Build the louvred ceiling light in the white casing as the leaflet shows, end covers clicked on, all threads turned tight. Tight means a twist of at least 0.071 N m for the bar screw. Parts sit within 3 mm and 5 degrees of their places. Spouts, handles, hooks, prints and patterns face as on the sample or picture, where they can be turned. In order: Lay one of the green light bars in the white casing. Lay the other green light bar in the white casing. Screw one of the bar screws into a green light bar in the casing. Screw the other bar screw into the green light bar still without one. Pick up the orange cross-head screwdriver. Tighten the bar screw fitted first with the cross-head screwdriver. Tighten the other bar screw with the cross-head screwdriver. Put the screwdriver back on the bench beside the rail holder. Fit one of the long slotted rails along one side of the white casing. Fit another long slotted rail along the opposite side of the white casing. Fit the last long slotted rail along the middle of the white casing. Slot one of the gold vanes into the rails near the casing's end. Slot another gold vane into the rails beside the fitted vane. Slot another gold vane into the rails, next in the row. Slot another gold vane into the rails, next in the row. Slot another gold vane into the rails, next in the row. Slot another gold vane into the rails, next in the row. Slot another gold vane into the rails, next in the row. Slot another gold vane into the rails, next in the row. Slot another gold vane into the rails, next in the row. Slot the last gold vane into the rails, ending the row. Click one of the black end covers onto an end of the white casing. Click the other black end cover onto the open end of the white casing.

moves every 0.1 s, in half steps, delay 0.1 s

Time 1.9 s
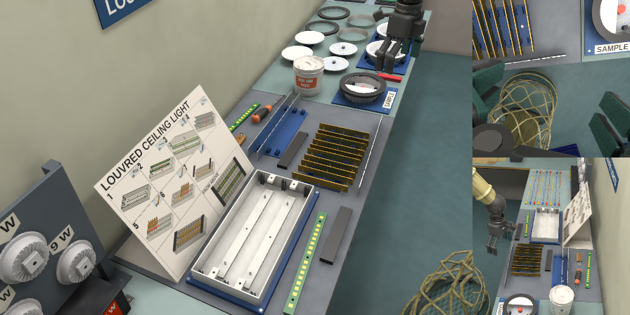C541 R599642500501600500576500565112e673490481

hold
B500500504
B499500515
B497500529
R497500498 B496500543
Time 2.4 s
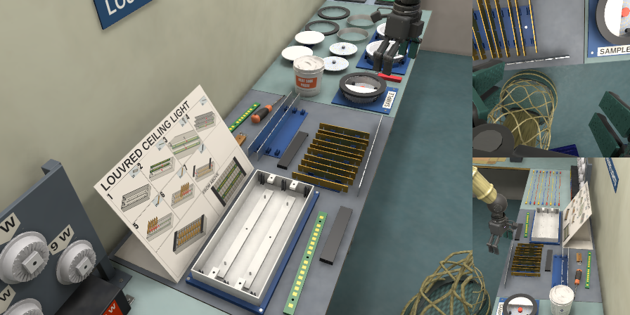C541 R595642496500600500573500569112e669490481

B496500555
R497500498 B495500564
B494500569
B494500572
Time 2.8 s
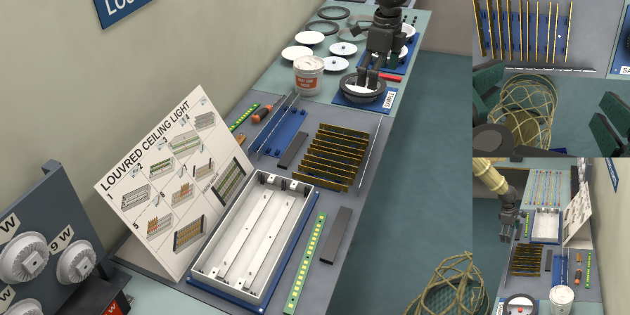C541 R574642474501600500557500582112e653490476

B494500572
B494500568
B495500561
B496500552
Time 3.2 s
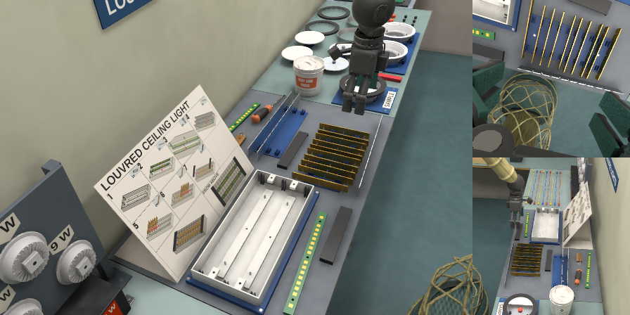C541 R562642452501600500541499591112e636490467

B497500540
R502500501 B498500526
B499500511
R502498504
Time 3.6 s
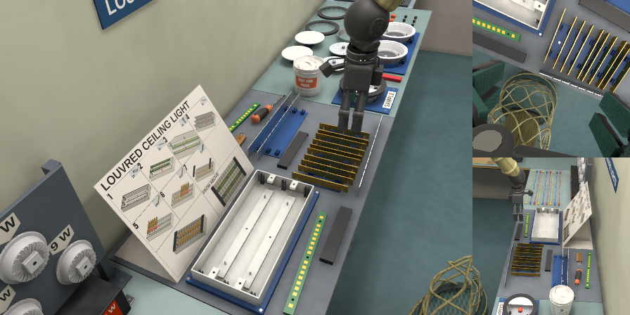C541 R557642441501600500533499594112e630490462

hold
hold
hold
R496504491500494500500
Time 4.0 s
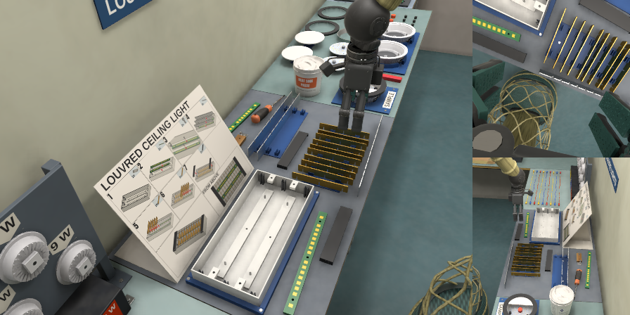C541 R557642442500600500533500594112e630490462

R490508482500488500491
R480516468500480500500
R474522455500470500485
R471528449500466500500
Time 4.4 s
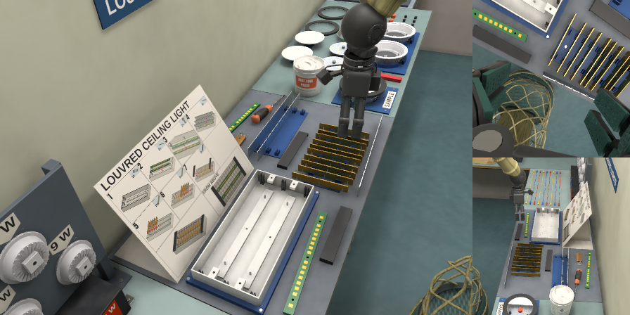C541 R553645435501600500518500598096e624493461

R468528445500464500493
R467528447499462502500
R468530445499462502493
R468528445500464500500
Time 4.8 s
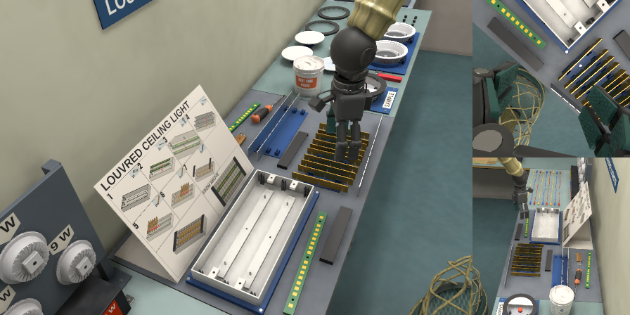C541 R546653422501600500487500599081e613499458

R468528445500464500494e451534491
R468528445499464502500e451536495
R468530445499462502493
R468528445499462502500
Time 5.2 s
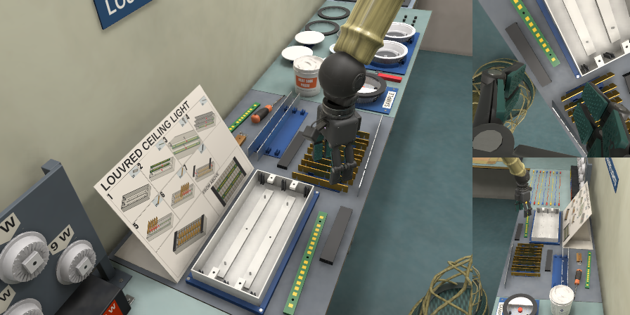C541 R539659410500600500459500591067e602507456

R467528447500464500494
R467528447500464500500
R468530445499464502493
R468528445499462502500
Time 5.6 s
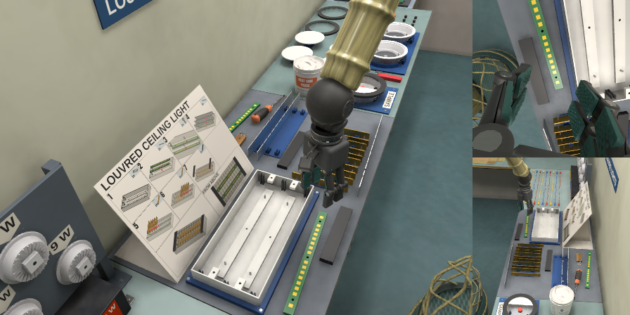C541 R532665399500600500439500579052e592516452

R468528445500462500493
R468528445500464500500e458548488
R467530447499464502492
R471528449499464502500
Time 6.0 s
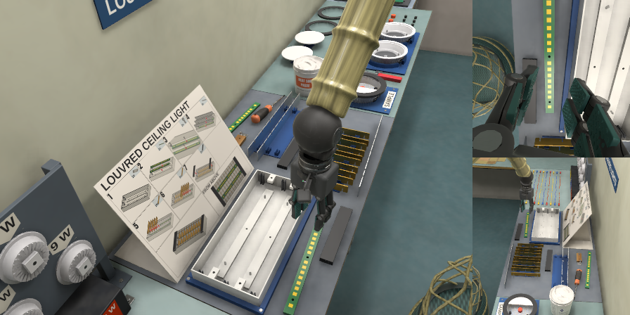C541 R525672386500600500417500556036e583526449

R473524453499468502500
R480518464499476502500
R488512478500484500500
R495506490
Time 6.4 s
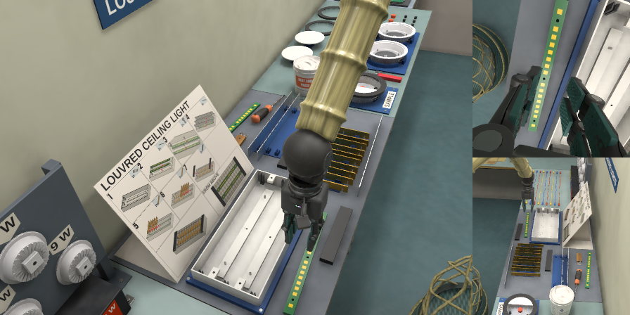C541 R521675379501600500409500541036e578533446

hold
R501498498
hold
hold
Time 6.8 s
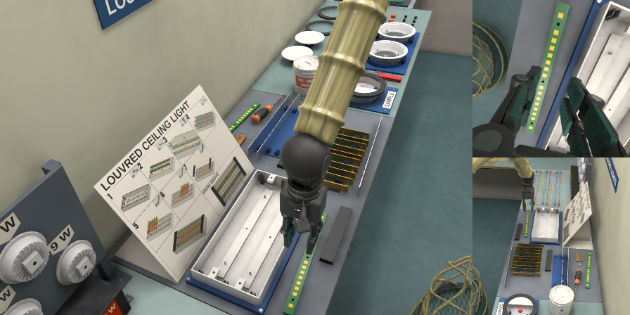C541 R521675379500600500409500541036e577534446

R499500502
R502506501500500500495
R504514500
R507532500500498500500
R511552497499496502500
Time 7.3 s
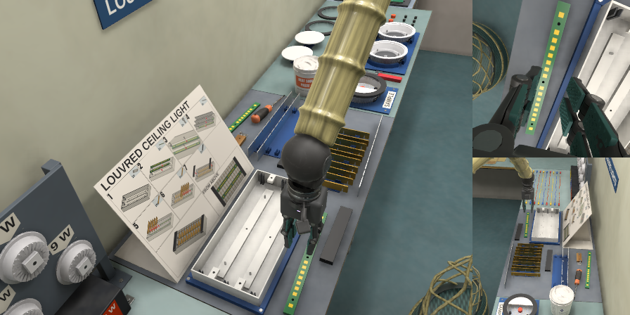C541 R521678379500600500409500541036e576535445

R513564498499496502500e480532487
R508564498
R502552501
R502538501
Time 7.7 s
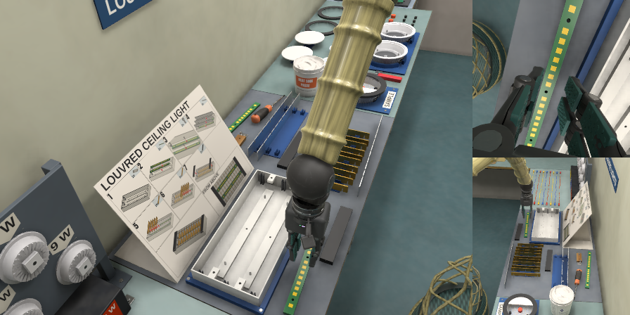C541 R523692379500600500408500539031e572542441

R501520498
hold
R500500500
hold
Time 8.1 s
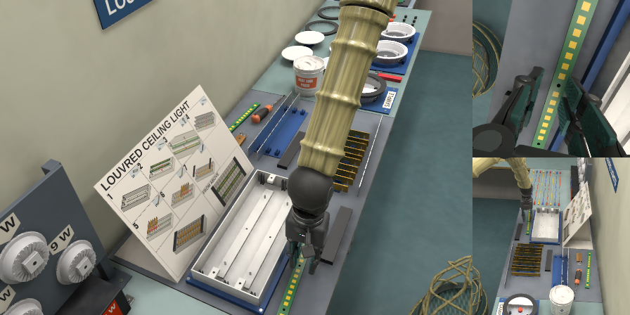C541 R523695378500600500408500539031e571544440

hold
R494500494
R488502485
R481502474
R474502465501498498500
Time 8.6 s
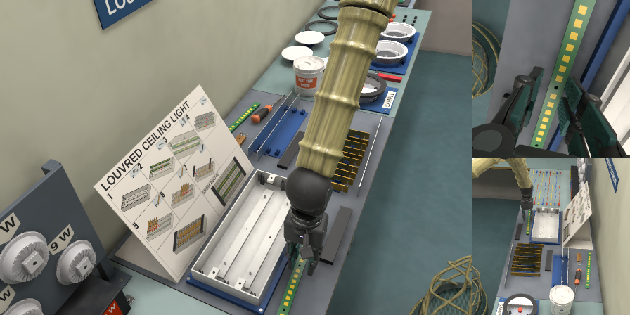C541 R522695376500600500408500539031e570546438

R479500470
R484500481
R492500490
hold
